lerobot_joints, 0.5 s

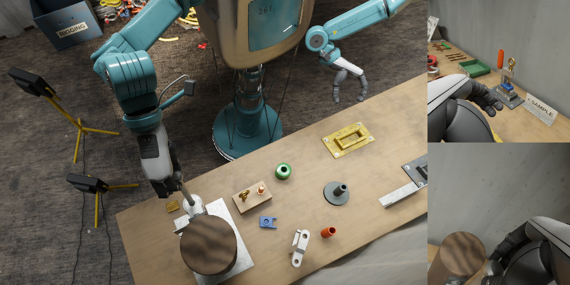R joints 77 67 -38 84 61 -93 34, 507 -509 516, 7 11 -99, 89 -46 1, 19, tips 15 29 124, 21 64 126, 4 62 125. L joints 91 13 -126 121 32 -103 -159, 438 92 257, 65 -30 -70, -42 -91 0, 61, tips 15 -9 124, 21 -85 125, 4 -85 125. Torso joints 473. Base. Camera 722 -489 1050, -41 14 -90, 46 88 -8
{"right_j1.pos": 77.4, "right_j2.pos": 66.6, "right_j3.pos": -38.0, "right_j4.pos": 84.3, "right_j5.pos": 60.8, "right_j6.pos": -93.0, "right_j7.pos": 34.5, "right_grip.pos": 20, "right_thumb_x.pos": 15.3, "right_thumb_y.pos": 29.1, "right_thumb_z.pos": 124.2, "right_index_x.pos": 20.8, "right_index_y.pos": 63.6, "right_index_z.pos": 125.5, "right_middle_x.pos": 3.8, "right_middle_y.pos": 62.3, "right_middle_z.pos": 124.8, "left_j1.pos": 91.0, "left_j2.pos": 13.0, "left_j3.pos": -126.0, "left_j4.pos": 120.7, "left_j5.pos": 32.4, "left_j6.pos": -103.4, "left_j7.pos": -159.0, "left_grip.pos": 64, "left_thumb_x.pos": 14.7, "left_thumb_y.pos": -8.8, "left_thumb_z.pos": 124.4, "left_index_x.pos": 20.9, "left_index_y.pos": -84.6, "left_index_z.pos": 125.2, "left_middle_x.pos": 4.4, "left_middle_y.pos": -85.2, "left_middle_z.pos": 125.0, "t1.pos": 473.2, "forward.pos": 0.0, "left.pos": 0.0, "turn_left.pos": 0.0}

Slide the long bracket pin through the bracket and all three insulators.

{"right_j1.pos": 60.9, "right_j2.pos": 70.4, "right_j3.pos": -40.6, "right_j4.pos": 94.6, "right_j5.pos": 51.5, "right_j6.pos": -86.0, "right_j7.pos": 61.1, "right_grip.pos": 4, "right_thumb_x.pos": 18.2, "right_thumb_y.pos": 51.0, "right_thumb_z.pos": 116.5, "right_index_x.pos": 20.0, "right_index_y.pos": 47.8, "right_index_z.pos": 119.8, "right_middle_x.pos": 4.3, "right_middle_y.pos": 55.8, "right_middle_z.pos": 122.1, "left_j1.pos": 91.1, "left_j2.pos": 13.1, "left_j3.pos": -126.0, "left_j4.pos": 120.8, "left_j5.pos": 32.4, "left_j6.pos": -103.5, "left_j7.pos": -159.0, "left_grip.pos": 63, "left_thumb_x.pos": 14.8, "left_thumb_y.pos": -8.9, "left_thumb_z.pos": 124.4, "left_index_x.pos": 20.9, "left_index_y.pos": -84.5, "left_index_z.pos": 125.2, "left_middle_x.pos": 4.4, "left_middle_y.pos": -85.6, "left_middle_z.pos": 125.0, "t1.pos": 473.3, "forward.pos": 0.0, "left.pos": -0.2, "turn_left.pos": 0.0}
